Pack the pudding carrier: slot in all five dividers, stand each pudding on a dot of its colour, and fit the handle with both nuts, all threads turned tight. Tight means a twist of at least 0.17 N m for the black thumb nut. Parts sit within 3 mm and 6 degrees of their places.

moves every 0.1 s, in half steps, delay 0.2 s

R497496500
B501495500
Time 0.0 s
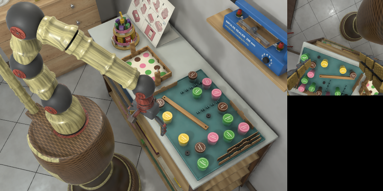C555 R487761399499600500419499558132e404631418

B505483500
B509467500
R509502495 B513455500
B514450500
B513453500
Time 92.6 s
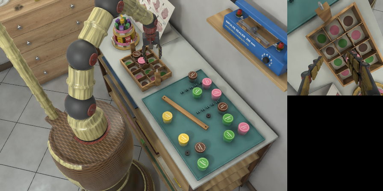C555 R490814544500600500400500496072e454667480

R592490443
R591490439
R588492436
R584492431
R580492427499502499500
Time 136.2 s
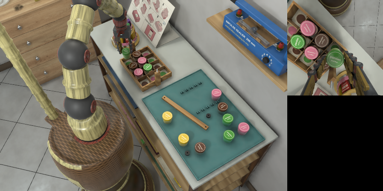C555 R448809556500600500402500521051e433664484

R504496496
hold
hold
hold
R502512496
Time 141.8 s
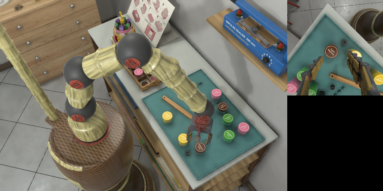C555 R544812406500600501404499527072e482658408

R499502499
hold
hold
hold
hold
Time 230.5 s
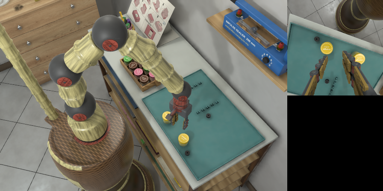C555 R522803422499600501419499558044e465647416

R526538429497464500500
R520544445497468500500
R512544464499474499500
R506540480499480499500
R500530492499486499500
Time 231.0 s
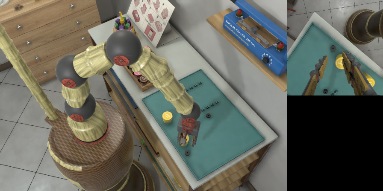C555 R530812403499600501404499529044e475653407

R500516497499492499500
hold
hold
hold
hold
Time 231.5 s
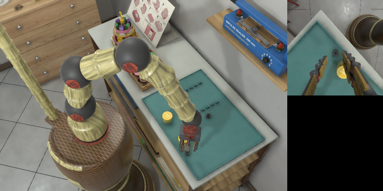C555 R531819400500600500402500518044e480658405

R497496500
R494496503
hold
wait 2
R497512500
R496528501
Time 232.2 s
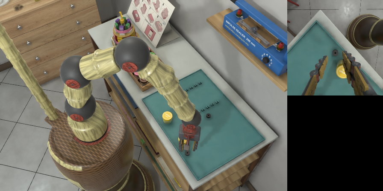C555 R530819401500600500402500518044e480658405

R496542501
R499544501
R497542500
R497534500
R497524500
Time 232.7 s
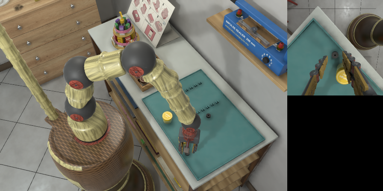C555 R530827401499600500402499518044e485663405

R497516500
R497508500
hold
hold
R497496500499500499460
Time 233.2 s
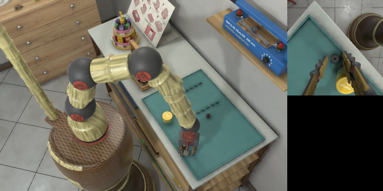C555 R530834401500600500402500518044e489668404

R497496500499500499460
R497496500500500500460
hold
hold
R497496500501500499460
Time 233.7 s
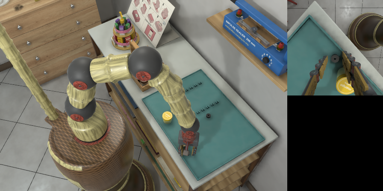C555 R530834401500600500402500518044e489668405

R497496500501500499464
hold
hold
hold
hold
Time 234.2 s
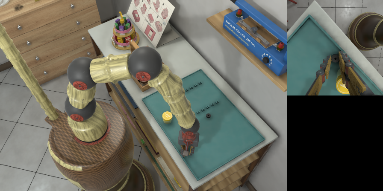C555 R530834401500600501402500518023e489668404

hold
R497476500500496500500
R497452500500490500500
R496430504499478499500
R494420511500468500500
R491414522499462501500
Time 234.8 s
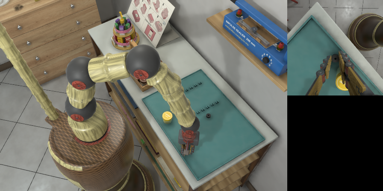C555 R530830401500600500401500515022e486665405

R489418532500462503500
R486426543500462500500
R480434555501460501500
R479444565501460501500
R477454572501462501500
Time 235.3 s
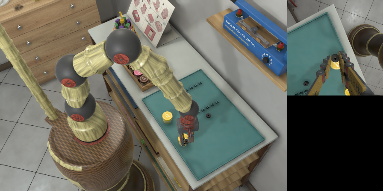C555 R528810408501600500402501482022e472651410

R474466577501462501500
R474472580501460501500
R474480583501460501500
R472486584503462500500
R472490584503462500500
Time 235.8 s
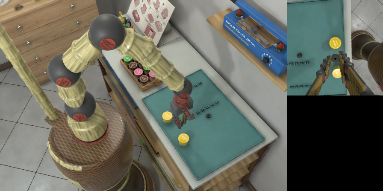C555 R522799426500600499414500449022e461645418

R472490584503460500500
R471490586501460501500
R471490586501462501500
R472490584503462500500
R472490584503460500500
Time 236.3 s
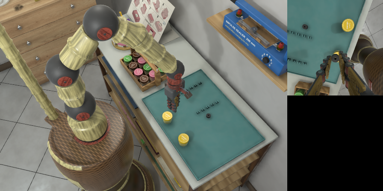C555 R514796450500600499440499420022e456643428

R472488584503460500500
R474490586501462501500
R474490586501462501500
R474490586501460501500
R475490584503460500500
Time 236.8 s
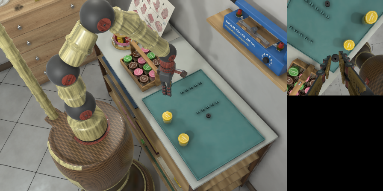C555 R508794470500600499468499405022e453643434

R472490581503462500500
R474490583503462500500
R474490583501460501500
R474492583501462501500
R475496581501464501500
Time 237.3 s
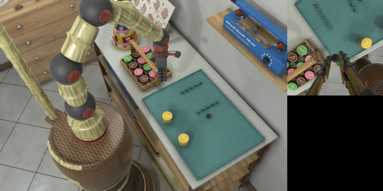C555 R501792492500600500503500400022e451644443

R477504569503466500500
R483512555503472500500
R491520534503478500500
R495522515501484501500
R497514503
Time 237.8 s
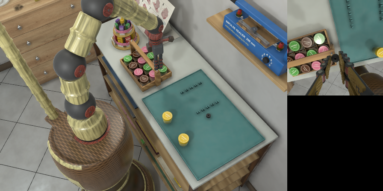C555 R495793511500600500534500406022e450647454

hold
R500498497
hold
hold
hold
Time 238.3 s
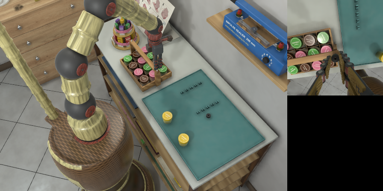C555 R494796514499600500540500408022e451649456

R502498496
R503498494
hold
hold
hold
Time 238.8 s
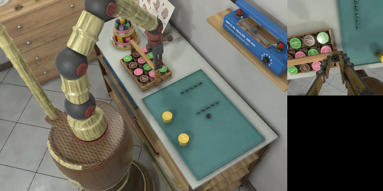C555 R495796514499600500540500408022e452649456

R499502499
R499510499
R500514497
R500512497
hold
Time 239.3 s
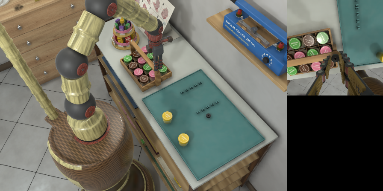C555 R495798514499600500540500408022e452650457

hold
R500490497
R500480497
R500482497
hold
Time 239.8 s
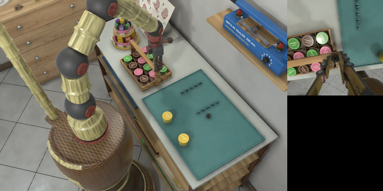C555 R495799514499600500540500408022e453651458

hold
hold
R500502497
R500506497
R500508497
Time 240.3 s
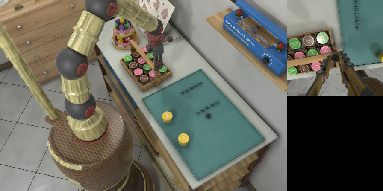C555 R495798514499600500540500408022e452650457

R499506499
R499504499
R500500497
hold
hold
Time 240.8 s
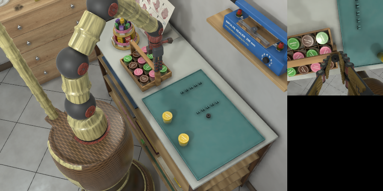C555 R495800514499600500540500408022e453651458

R500500497
R500506497
R500506497
R500504497500506500500
R500500500501544499500
R500500500500584500500
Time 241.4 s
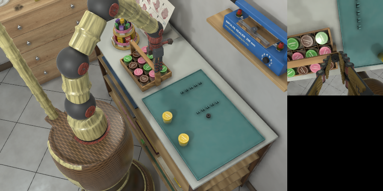C555 R495801513499600500539500408022e453652459

R500500500500606500500
R500500500501610501500
R500500500501612501500
R500500500500612500500
R500500500500612500500
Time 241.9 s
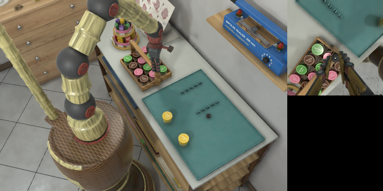C555 R495801513500600500463500407022e453652459

R500500500503610500500
R500500500503610500500
R500500500501612501500
R500500500501612501500
R500500500503612500500
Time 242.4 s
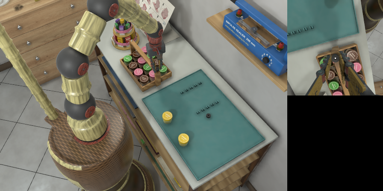C555 R495801513500600500402500480022e453652459

R500500500501612499500
R500500500501612501500
R500500500501610501500
R500500500503610500500
R500500500501612499500
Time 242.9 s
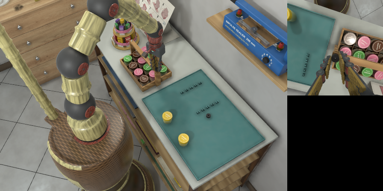C555 R495801513500600499430500572022e453652459

R500500500503612500500
R500500500503612500500
R500500500503612500500
R500500500503612500500
R500500500503610500500
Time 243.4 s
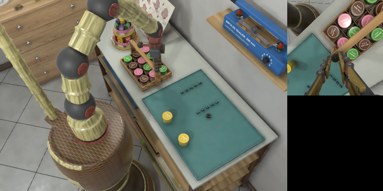C555 R495801513500600499522501598022e453652459

R500500500501610499500
R500500500501612499500
R500500500503612500500
R500500500503612500500
R500500500503612500500
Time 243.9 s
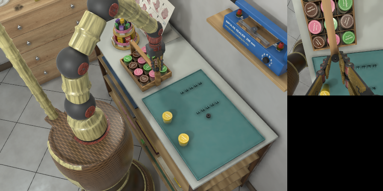C555 R494801513500600499597500525022e453652459

R500500500500604500510
R500500500500566500509
R500500500500526500500
hold
hold
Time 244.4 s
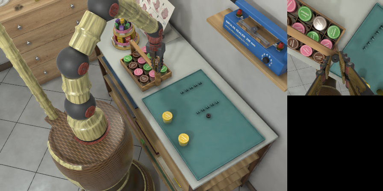C555 R495801514500600499591500458025e454652459

hold
hold
hold
hold
R500498497501454499500
R500498497501408499500
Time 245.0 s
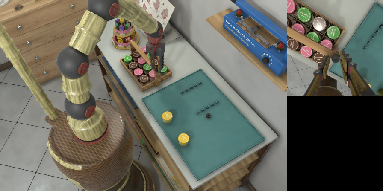C555 R494802514500600499591500458031e454652459

R499496496500386500500
R500496497500386500500
R500498497500384500500
R500498497500384500500
R500498497499384499500
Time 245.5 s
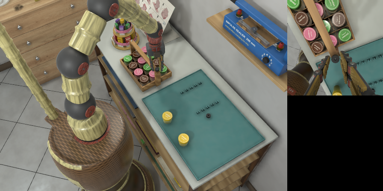C555 R494802514500600500596500529031e453652459

R500498497499386499500
R500498497500386500500
R502498496500384500500
R502498496500384500500
R500498497500384500500
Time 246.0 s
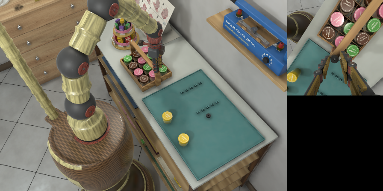C555 R494802514500600500523500597031e453652459

R500498497499384499500
R500498497499384499500
R499498499500386500500
R500498497500386500500
R500498497500384500500
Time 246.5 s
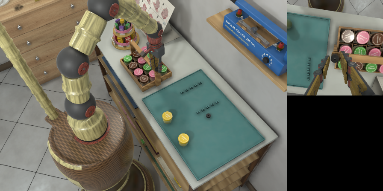C555 R495802514500600500427501568031e453652459

R500498497500384500500
R500498497500384500500
R500498497499384499500
R500498497500384497500
R500498497500386500500
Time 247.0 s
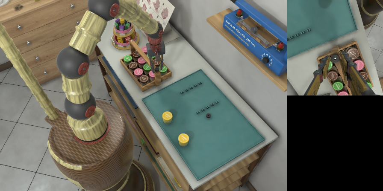C555 R495802514500600500404500471031e454653459

R500498497500386500500
R500498497500384500500
R500498497500384500500
R500498497500384500500
R500498497500386500500
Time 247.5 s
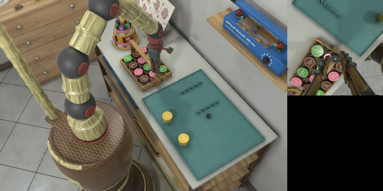C555 R495803514500600500487500401031e454653459

R500498497500392500500
R499496499501430499500
hold
R500496497500496500500
R500498497500500500469
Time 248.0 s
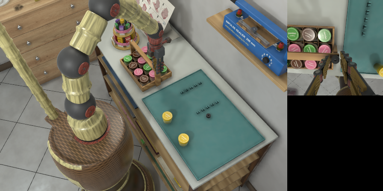C555 R495803514500600500563500422031e454653459

R500498497
hold
hold
hold
hold
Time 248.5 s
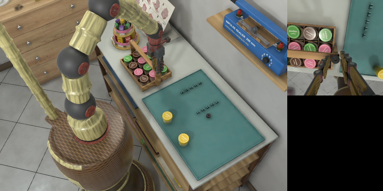C555 R495803514500600500564500424030e454653459

hold
hold
hold
hold
R501496499500546500500
R501496499501594501500
